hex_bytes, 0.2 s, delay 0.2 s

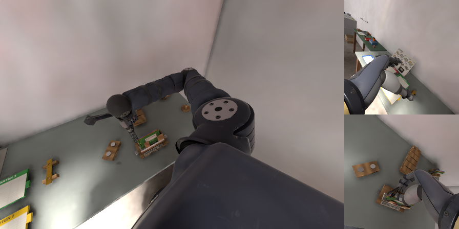R -200 483 286, 13 97 -23, -43 26 87, 17, tips 15 29 125, 24 62 125, 6 60 125, -10 43 56, -22 42 51. L -477 201 -243, -22 43 88, 97 17 16, 96, tips 15 12 123, 21 -106 124, 4 -106 125, -13 -107 122, -28 -104 102. Base. Head -57 52. Camera 1490, 0 78 62, 100 0 0

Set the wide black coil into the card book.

7FD8068077E6802CD7F9E800800800800800800800800800800800800800800800800800800800800800000800800800800800800800800800800800800800800800800800800800800
